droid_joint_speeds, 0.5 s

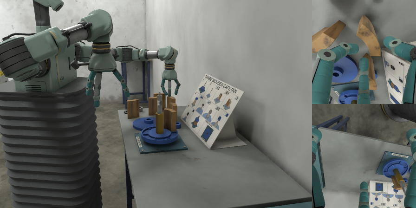R joints 116 63 -91 119 -116 130 101, 384 -318 327, 0 0 -100, 0 100 0, 142, tips 0 -82 147, 71 41 147, -71 41 147. L joints 75 53 -70 75 118 -117 -86, 553 426 136, 0 0 -100, 81 58 0, 40, tips 0 45 147, 16 -10 147, -17 -10 147. Torso joints 384. Base. Camera 678 -1242 599, -12 95 -30, 99 12 0

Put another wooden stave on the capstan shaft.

[0.00, 0.00, 0.00, 0.00, 0.00, 0.00, 0.00, 0.00, 0.000, 0.000, 0.000, 0.000, 0.000, 0.000, 0.000, 0.000, 0.000, -0.05, 0.00, 0.02, -0.03, -0.03, 0.05, -0.06, 0.72, 0.000, 0.000, 0.000, 0.000, 0.000, 0.000, 0.000, 0.000, 0.000, 0.000, 0.000, 0.000, 0.000]
